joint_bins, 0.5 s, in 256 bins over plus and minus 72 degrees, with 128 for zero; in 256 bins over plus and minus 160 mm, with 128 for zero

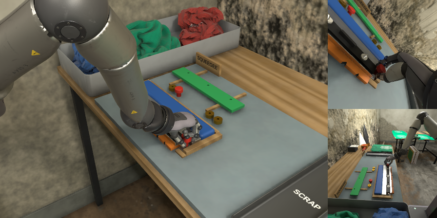R joints 142 39 -5 127 -6 35 -34, 472 -247 47, 23 0 -97, 97 -1 23, 13, tips 7 28 105, 23 53 107, 4 55 104, -8 34 49. Torso joints 748. Base. Camera 85 -756 582, 44 69 -57, 83 -55 -3

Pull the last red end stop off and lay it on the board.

136 112 124 125 142 105 130 131 131 114 128 127 140 127 129 140 129 128 128 130 128 128 128 128
